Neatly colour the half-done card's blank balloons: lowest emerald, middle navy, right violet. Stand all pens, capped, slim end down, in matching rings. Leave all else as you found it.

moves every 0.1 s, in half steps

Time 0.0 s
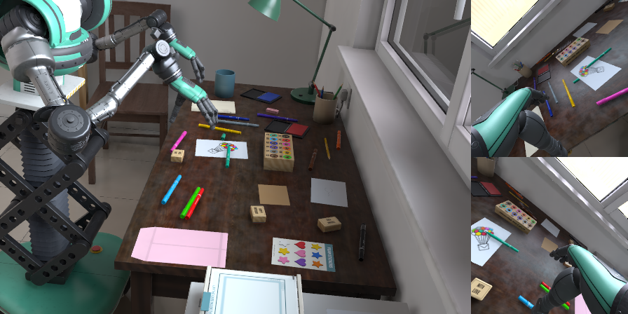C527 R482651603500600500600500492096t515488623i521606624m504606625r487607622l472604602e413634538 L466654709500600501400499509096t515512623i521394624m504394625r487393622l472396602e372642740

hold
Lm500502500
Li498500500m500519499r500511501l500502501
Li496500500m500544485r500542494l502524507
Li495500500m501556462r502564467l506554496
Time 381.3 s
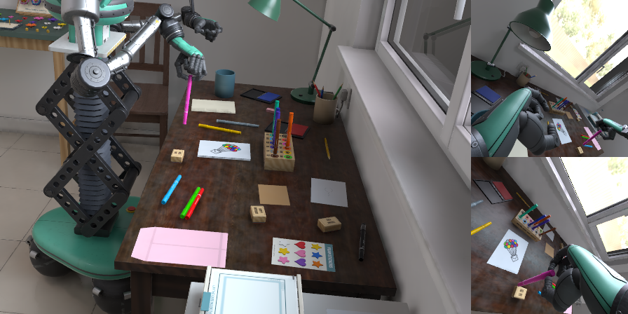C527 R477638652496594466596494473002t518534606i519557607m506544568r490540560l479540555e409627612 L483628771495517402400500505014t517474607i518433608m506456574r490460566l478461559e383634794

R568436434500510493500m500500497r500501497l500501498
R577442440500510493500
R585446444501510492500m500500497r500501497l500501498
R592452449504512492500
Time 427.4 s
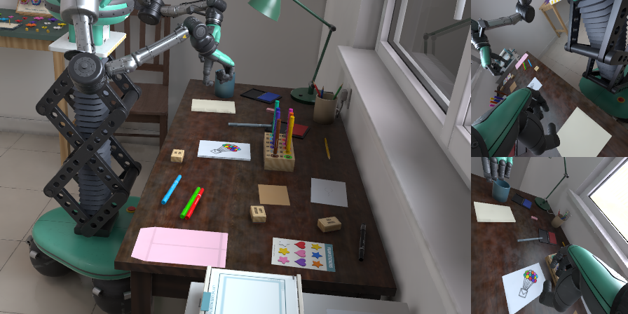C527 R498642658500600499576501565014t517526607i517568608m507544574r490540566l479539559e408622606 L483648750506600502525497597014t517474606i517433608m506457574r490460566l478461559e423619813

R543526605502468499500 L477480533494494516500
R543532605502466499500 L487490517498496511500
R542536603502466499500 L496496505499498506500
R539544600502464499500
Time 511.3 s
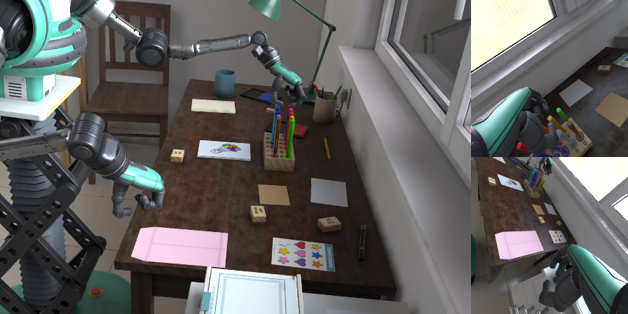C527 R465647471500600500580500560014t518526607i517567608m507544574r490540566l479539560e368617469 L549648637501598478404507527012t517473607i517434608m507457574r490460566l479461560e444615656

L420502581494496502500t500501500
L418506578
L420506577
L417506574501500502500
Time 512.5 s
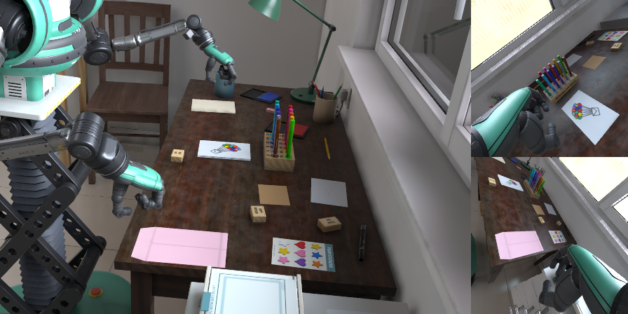C527 R465647471500600500580500560014t518526607i517567608m507544574r490540566l479539560e368617469 L496648681502599487405506530014t517473607i517433608m507457574r490460566l479461560e395624680

L414494544517512503500e431492507
L426494533516512501500
L442494522514512502500
L462496512510508503500
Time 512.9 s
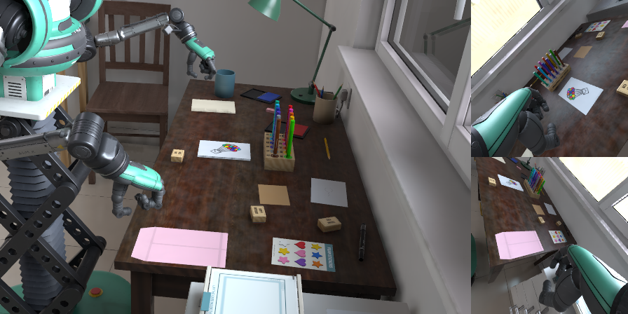C527 R464647471500600500580500560014t518526607i517567608m507544574r490540566l479539560e368617469 L481647688501600498408502538014t517473607i517433608m507457574r490460566l479461560e383622680

hold
L497500502
hold
hold
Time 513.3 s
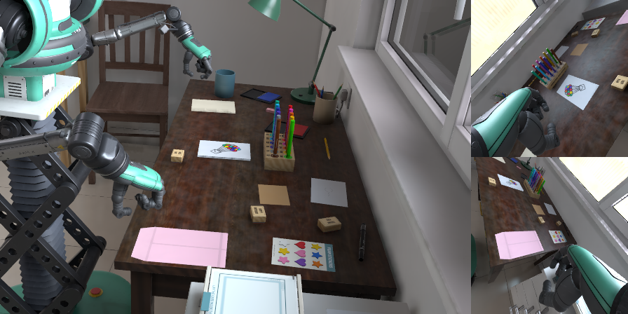C527 R465647471500600500580500560014t518526607i517567608m507544574r490540566l479539560e368617469 L479647689500600500408500539014t517473607i517433608m507457574r490460566l479461560e381622680

B500500502
B500501509
B500501519
B501501531
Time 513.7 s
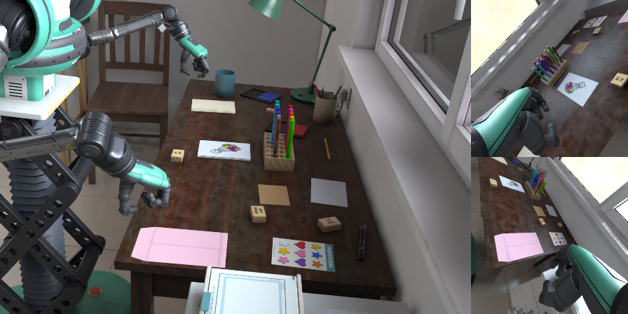C527 R468647475500600500578500563014t518526607i517567608m507544574r490540566l479539560e370617469 L475647692500600500407500536014t517473607i517433608m507457574r490460566l479461560e379622681

B501501541
B502502550
B501503558
B502503566
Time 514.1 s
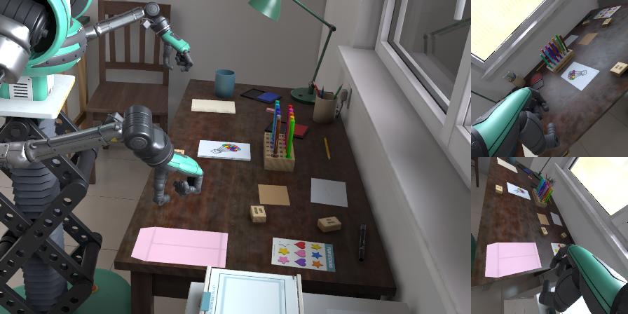C527 R481647486500600500570500572014t518526607i517567608m507544574r490540566l479539560e386617469 L460647703500600500403500524014t517473607i517433608m507457574r490460566l479461560e365622680

B501503572
B502503578
B502503582
B502503585
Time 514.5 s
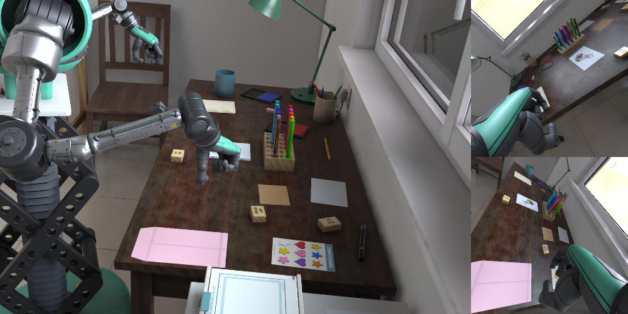C527 R501647515500600500550500587014t518526607i517567608m507544574r490540566l479539560e410617473 L428647720500600500400500500014t517473607i517433608m507457574r490460566l479461560e344622674

B502503586
B502504586
B502504584
B502504581
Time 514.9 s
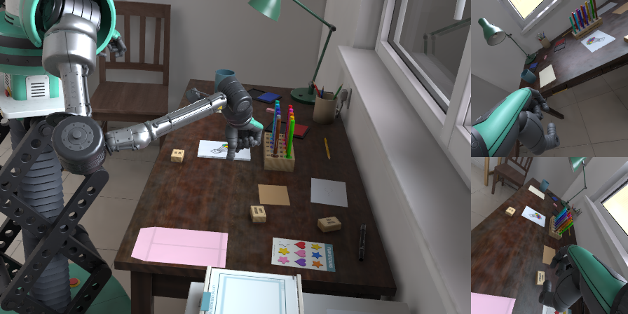C527 R513647546500600500528500596014t518526607i517567608m507544574r490540566l479539560e434617484 L393647728500600500403500476014t517473607i517433608m507457574r490460566l479461560e323622664

B502503577
B501502572
B501502565
B501502557
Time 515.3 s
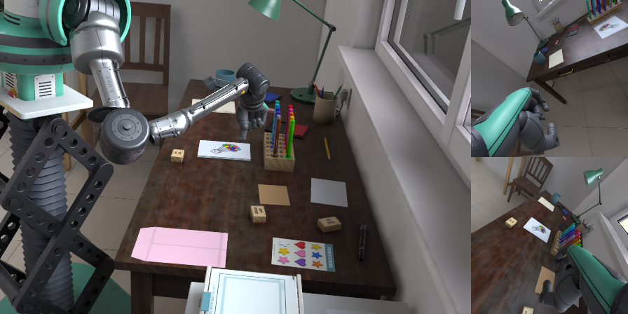C527 R517647573500600500508500600014t518526607i517567608m507544574r490540566l479539560e453617497 L364647727500600500410500457014t517473607i517433608m507457574r490460566l479461560e307622650

B502502549
B501502540
B501501529
B500501518
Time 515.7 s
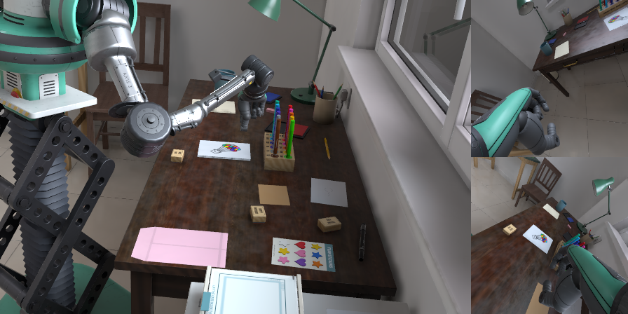C527 R517647588500600500498500600014t518526607i517567608m507544574r490540566l479539560e463617507 L348647725500600500415500448014t517473607i517433608m507457574r490460566l479461560e299622641

hold
hold
hold
hold
hold
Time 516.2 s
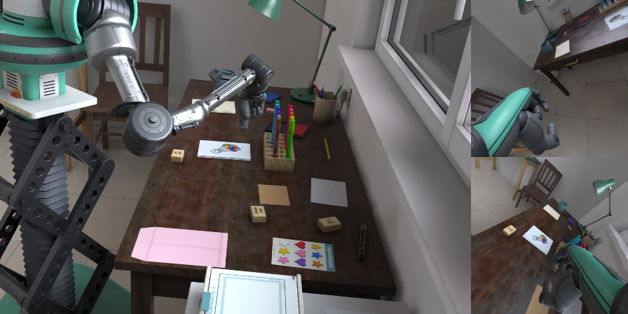C527 R517647588500600500497500600014t518526607i517567608m507544574r490540566l479539560e463617508 L347647725500600500415500447014t517473607i517433608m507457574r490460566l479461560e298622640

R500498500 L500498500
Re503508500 Le500508503
Re506516501 Le499516506
Re508524501 Le497524510
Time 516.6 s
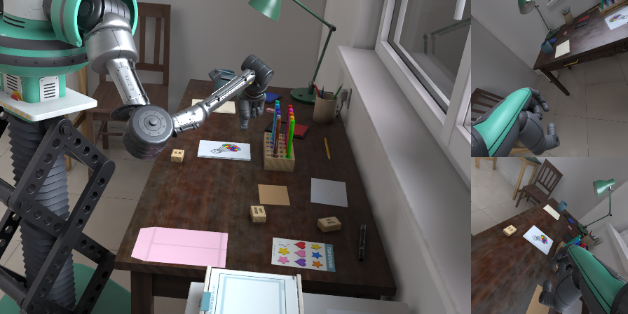C527 R517647588500600500497500600014t518526607i517567608m507544574r490540566l479539560e464619508 L347647725500600500415500447014t517473607i517433608m507457574r490460566l479461560e298623641

R501496502e510526500 L500496500e497526512
Re513528501 Le497528512
R500496500e514532502 L498496501e498530514
Re514534502 Le497532517
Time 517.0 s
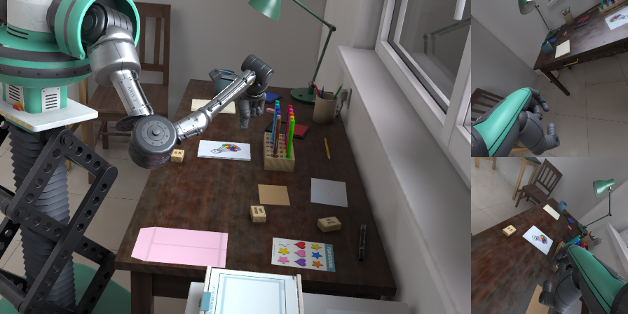C527 R517646588500600500497500600014t518526607i517567608m507544574r490540566l479539560e466624508 L347646725500600500415500447014t517473607i517433608m507457574r490460566l479461560e297629643

Re515534504 Le497534517
R500498500e517534503 Le498534518
Re518534504 L500498500e498534518
R500500500e516532506 Le500532517
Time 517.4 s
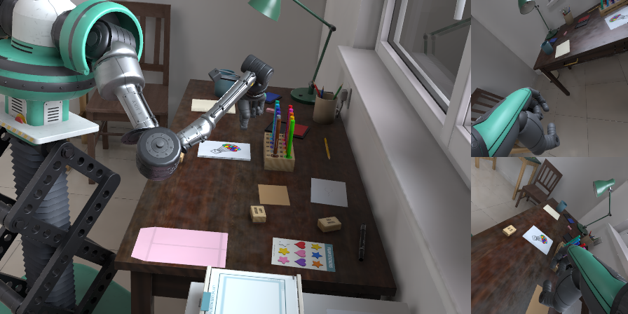C527 R517646588500600500497500600014t518526607i517567608m507544574r490540566l479539560e469631509 L347646725500600500415500448014t517473607i517433608m507457574r490460566l479461560e297636647

Re513528505 L498500501e500526514
Re512522503 Le499520513
R500500500e510518503 Le500516510
R500502500e507512503 L499502498
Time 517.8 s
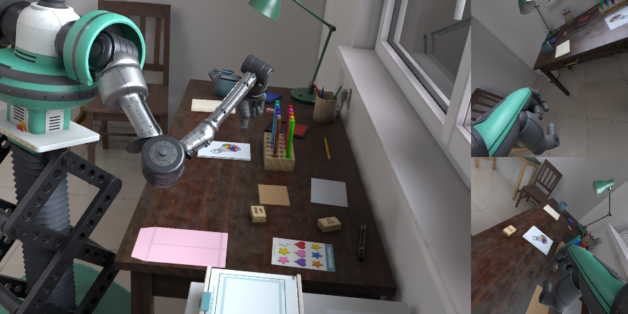C527 R517646589500600500497500600014t518526607i517567608m507544574r490540566l479539560e472637510 L347646725500600500415500448014t517473607i517433608m507457574r490460566l479461560e297641649

hold
hold
L500500500
hold
hold
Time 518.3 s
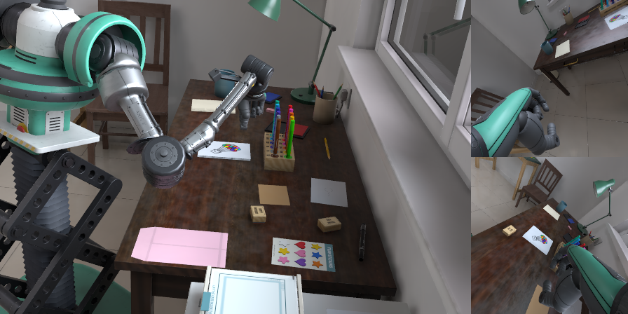C527 R517646589500600500497500600014t518526607i517567608m507544574r490540566l479539560e472637510 L347646725500600500415500448014t517473607i517433608m507457574r490460566l479461560e297641650

R508508497498506504500
R518514494497516507500
R532522490495526511500
R541526485494532512500
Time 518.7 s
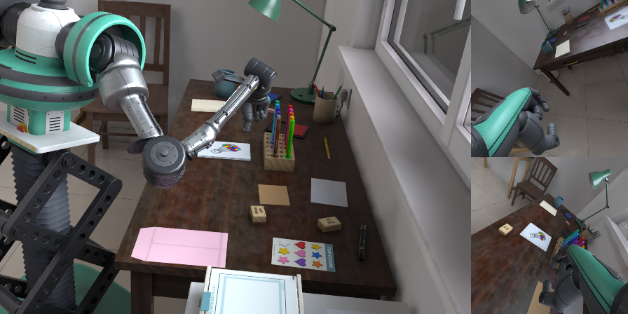C527 R520649587495600498507502600014t518526607i517567608m507544574r490540566l479539560e472637510 L347647725500600500415500448014t517473607i517433608m507457574r490460566l479461560e297641650

R548530481492534513500
R548532478494536512500
R552532473494538512500
R552532470493538510500
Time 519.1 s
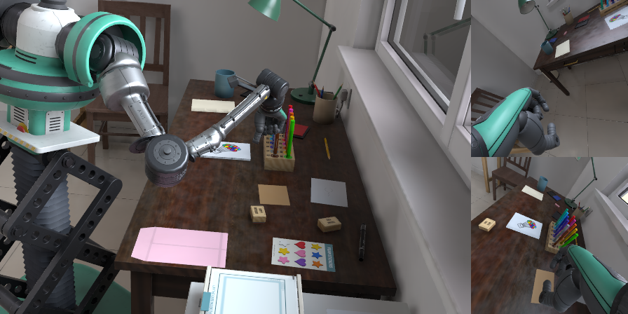C527 R530655583485599496531508595014t518526607i517567608m507544574r490540566l479539560e473636510 L347647725500600500415500448014t517473607i517433608m507457574r490460566l479461560e297641650

R556532468493536510500
R558532464493536507500
R559532458493538507500
R559532455492538506500
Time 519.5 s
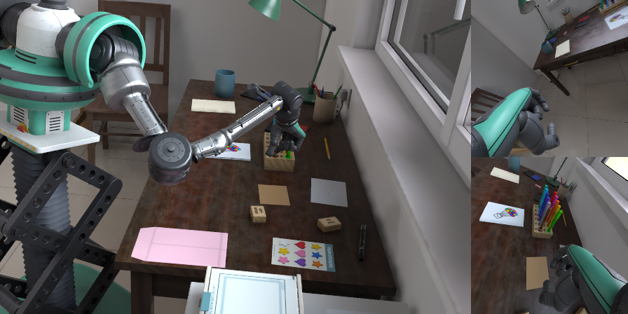C527 R541662576477597496554516583014t518526607i517567608m507544574r490540566l479539560e475635511 L347647725500600500415500448014t517473607i517433608m507457574r490460566l479461560e297641650

R560532453492538506500
R560532450492538503500
R560532447493538500500
R561532444493538500500
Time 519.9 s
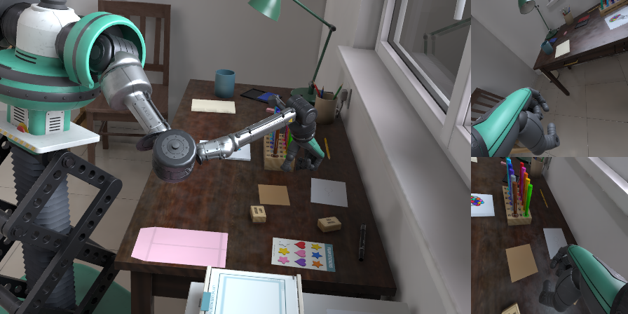C527 R552668567473596498571522567014t518526607i517567608m507544574r490540566l479539560e478633512 L347647725500600500415500448014t517473607i517433608m507457574r490460566l479461560e297641650

R561530441493538500500
R560530440492538499500
R559530438490538497500e516486501
R558528437491538494500e514486502
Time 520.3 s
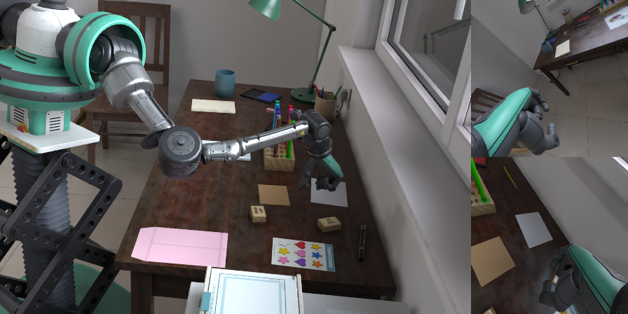C527 R564675555472596500586525545014t518526607i517567608m507544574r490540566l479539560e481631513 L347647725500600500415500448014t517473607i517433608m507457574r490460566l479461560e297641650

R557526435493538493500e512490503
R555522436493538490500
R551522434492538489500
R548518436492536489500
